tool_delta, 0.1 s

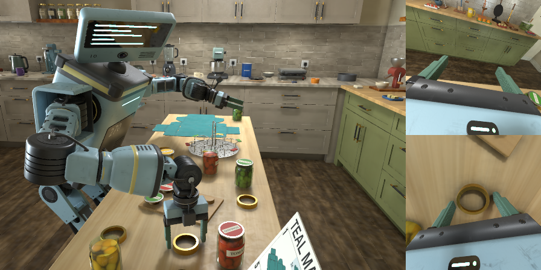R -40 532 660, 0 100 0, 96 0 28, 87. L 182 303 1339, 95 27 -14, -15 0 -99, 110. Base. Camera 553, 0 32 95, 100 -1 0

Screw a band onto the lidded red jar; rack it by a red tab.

R500500505500500500471 L500500500 B500500500
